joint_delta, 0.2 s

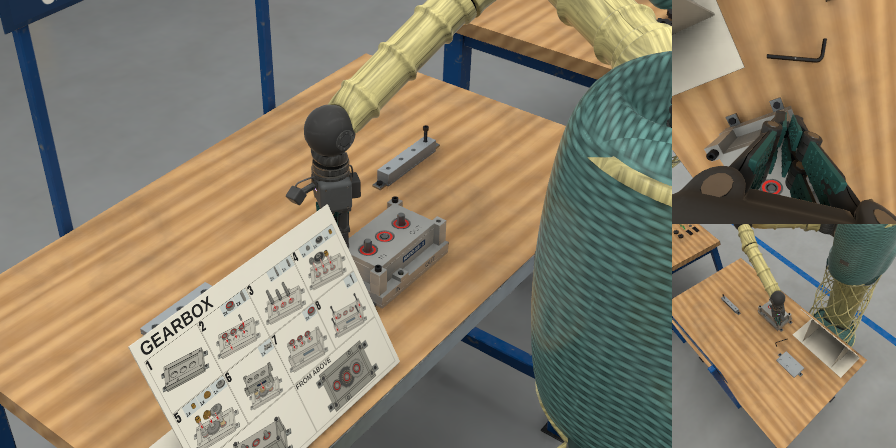R joints 103 43 56 115 88 63 -155, 644 -165 94, 0 0 -100, 71 -71 0, 7. Torso joints 809. Base. Camera -147 1079 1242, 43 -68 -60, -85 -52 -2

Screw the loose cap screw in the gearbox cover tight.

R500500499499499499491493 B500500500
